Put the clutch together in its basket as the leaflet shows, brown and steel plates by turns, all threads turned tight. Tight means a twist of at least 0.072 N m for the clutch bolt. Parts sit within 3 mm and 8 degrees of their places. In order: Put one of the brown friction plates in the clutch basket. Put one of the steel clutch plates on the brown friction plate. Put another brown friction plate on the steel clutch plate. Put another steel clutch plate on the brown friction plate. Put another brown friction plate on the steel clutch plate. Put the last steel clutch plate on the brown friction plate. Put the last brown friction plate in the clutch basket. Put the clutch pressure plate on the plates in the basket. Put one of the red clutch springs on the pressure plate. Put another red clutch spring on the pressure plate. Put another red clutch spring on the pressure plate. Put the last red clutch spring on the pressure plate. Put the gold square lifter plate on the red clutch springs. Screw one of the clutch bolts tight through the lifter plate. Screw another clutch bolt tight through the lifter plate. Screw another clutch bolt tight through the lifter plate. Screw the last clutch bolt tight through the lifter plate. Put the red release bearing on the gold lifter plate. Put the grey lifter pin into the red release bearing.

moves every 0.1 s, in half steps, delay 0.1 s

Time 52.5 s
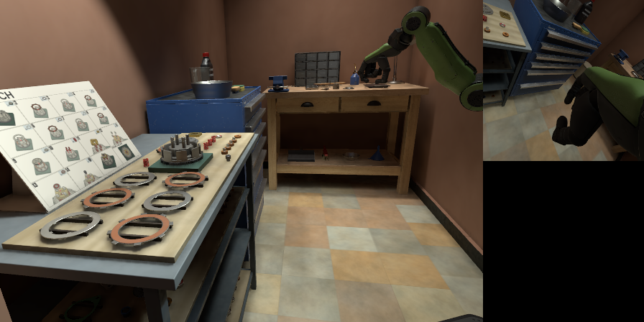C518 R613529519496600506450493586014t517526606i517567608m506544574r490540567e677535479

B500500419
B500500419
B500500422
B500500426
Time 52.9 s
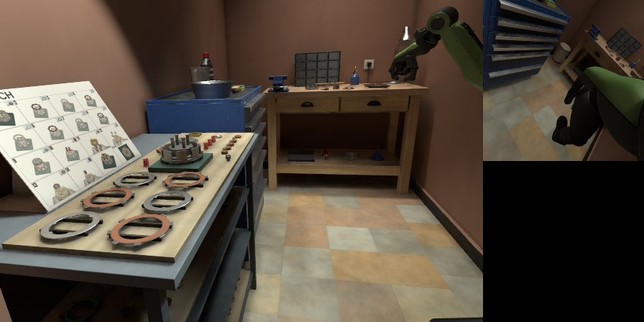C518 R645529531498600507473493596014t517526606i517567608m506544574r490540567e697535477

B500500430
B500500435
B500500442
B500500450
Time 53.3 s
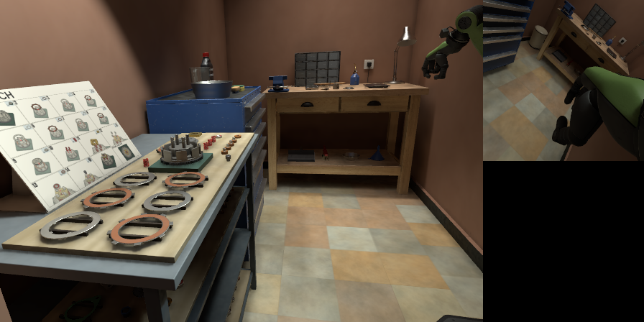C518 R675529535500600507494493600014t517526606i517567608m506544574r490540567e714535471

B500500459
B500500467
R497500500 B500500477
B500500486
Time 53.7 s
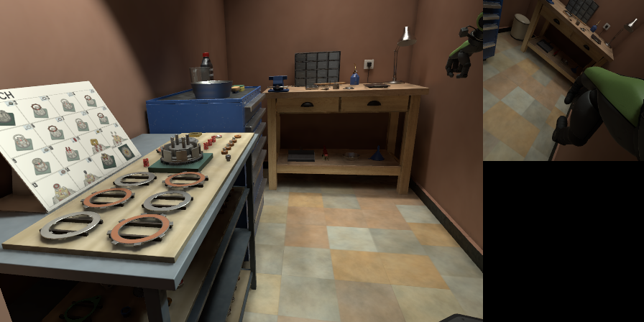C518 R693529534501600507507493599014t517526606i517567608m506544574r490540567e724535466

R498500501500500500500
R498500501
hold
hold
